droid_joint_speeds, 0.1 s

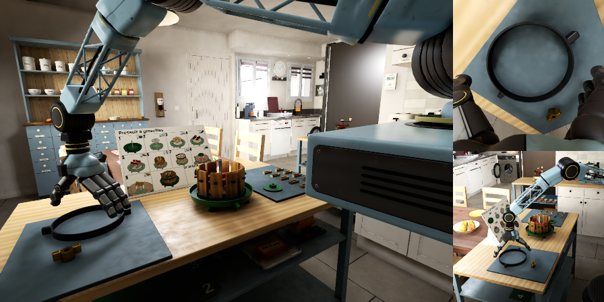R joints -36 65 -10 65 12 50 164, 789 438 61, 0 0 -100, -77 -64 0, 152, tips 0 -118 158, 30 118 160, 0 117 161, -30 118 160. Torso joints 610. Camera 8 475 360, 79 -58 -19, -59 -81 -2

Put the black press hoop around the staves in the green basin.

[0.01, 0.02, 0.00, 0.01, 0.00, -0.03, -0.01, 0.00, 0.000, 0.000, 0.000, 0.000, 0.000, 0.000, 0.000, 0.000, 0.000, 0.000, 0.000, 0.000, -0.001]
